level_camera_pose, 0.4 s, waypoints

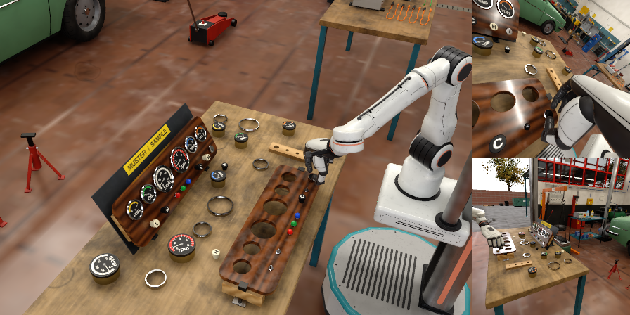R 300 1037 1204, 0 100 1, -24 -1 97, 11, tips 24 43 155, 25 89 157, 9 62 105, -14 57 94, -30 55 84. Base. Camera 1114, 2 62 78, 100 -3 0
R575759551500600501476499597011t500500500i500500500m500500500r500500500l500500500 B500500500

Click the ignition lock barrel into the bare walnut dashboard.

R575759551500600501476499597003t500505500i500492500m500500499l500500499 B500499500
